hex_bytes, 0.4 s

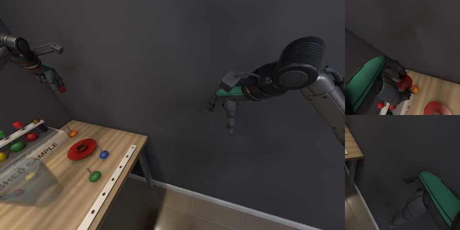R 153 247 287, -1 100 -1, -26 1 97, 96, tips 15 -12 123, 23 106 124, 6 106 125, -10 40 66, -21 39 60. L -526 241 492, 0 100 1, 54 1 -84, 35, tips 14 -21 124, 24 -71 125, 6 -72 125, -10 -43 56, -22 -42 51. Base. Head 0 36. Camera 575, 0 63 78, 100 0 0

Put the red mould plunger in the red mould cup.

800800800800800800000800800800800800800800800800800800800800800800800800800800800800CB88008008008008008008008008008008008008008008005BE98B8A8800800
